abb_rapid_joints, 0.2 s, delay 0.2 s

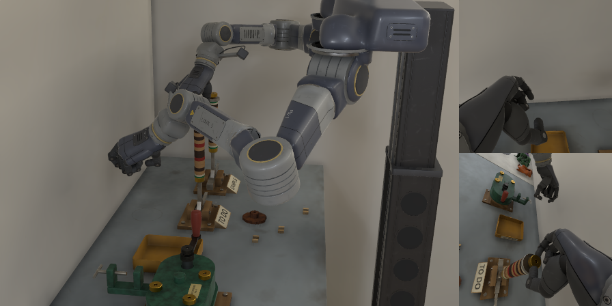R joints 57 84 -85 110 96 -61 -15, 427 -118 295, -1 0 -100, 42 91 -1, 10, tips 17 28 107, 18 63 108, 7 43 67, -10 40 59, -21 40 54. L joints 62 68 -92 111 42 -56 82, 523 152 254, 14 -48 -86, -96 -28 0, 24, tips 16 -19 106, 17 -74 108, 7 -43 74, -10 -40 66, -21 -39 59. Torso joints 659. Base. Camera 130 1460 782, 13 -93 -34, -99 -14 1
T_ROB_R: MoveAbsJ [57.5,84.2,-84.9,109.6,95.6,-61.2,-15.0], vmax, fine, tool0;
T_ROB_R: g_MoveTo 10.0;
T_ROB_R: Set_thumb [16.6,28.3,106.8];
T_ROB_R: Set_index [17.6,63.2,108.3];
T_ROB_R: Set_middle [6.7,43.5,66.7];
T_ROB_R: Set_ring [-9.7,40.1,59.1];
T_ROB_R: Set_little [-21.3,39.8,54.1];
T_ROB_L: MoveAbsJ [62.3,68.3,-92.3,110.8,42.5,-56.2,81.7], vmax, fine, tool0;
T_ROB_L: g_MoveTo 24.1;
T_ROB_L: Set_thumb [16.2,-19.5,106.2];
T_ROB_L: Set_index [16.8,-73.8,108.0];
T_ROB_L: Set_middle [6.6,-43.2,74.1];
T_ROB_L: Set_ring [-9.7,-40.1,66.2];
T_ROB_L: Set_little [-21.1,-39.2,59.5];
Set_torso [658.9];
Set_base [0.0,0.0,0.0];

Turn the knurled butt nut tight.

T_ROB_R: MoveAbsJ [55.0,88.2,-88.3,122.9,63.7,-65.4,46.4], vmax, fine, tool0;
T_ROB_R: g_MoveTo 0.0;
T_ROB_R: Set_thumb [17.0,32.5,104.4];
T_ROB_R: Set_index [18.8,56.0,105.2];
T_ROB_R: Set_middle [6.6,43.5,63.7];
T_ROB_R: Set_ring [-9.7,40.9,57.5];
T_ROB_R: Set_little [-21.3,40.8,52.1];
T_ROB_L: MoveAbsJ [62.4,68.3,-92.4,110.6,42.5,-56.0,81.6], vmax, fine, tool0;
T_ROB_L: g_MoveTo 24.4;
T_ROB_L: Set_thumb [16.7,-19.7,106.3];
T_ROB_L: Set_index [16.7,-74.5,107.9];
T_ROB_L: Set_middle [6.6,-43.2,74.3];
T_ROB_L: Set_ring [-9.8,-40.9,65.5];
T_ROB_L: Set_little [-21.2,-38.8,59.7];
Set_base [0.0,0.1,0.0];
